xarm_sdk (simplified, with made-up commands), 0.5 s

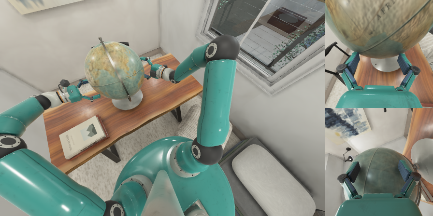R 634 -205 1002, 86 49 -13, -26 21 -94, 96. L 633 89 995, 14 -93 -35, -97 -5 -25, 96. Camera 116 -33 1496, 37 -24 -90, -53 -85 0
right.set_servo_cartesian([633.7, -205.0, 1001.7, -98.1, 17.9, -62.9])
right.set_gripper_position(850)
left.set_servo_cartesian([633.0, 88.5, 994.7, -144.4, -64.8, -119.8])
left.set_gripper_position(850)

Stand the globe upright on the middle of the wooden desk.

right.set_servo_cartesian([634.2, -193.8, 966.7, -97.8, 17.8, -61.6])
right.set_gripper_position(847)
left.set_servo_cartesian([631.9, 85.3, 959.9, -143.5, -64.9, -120.7])
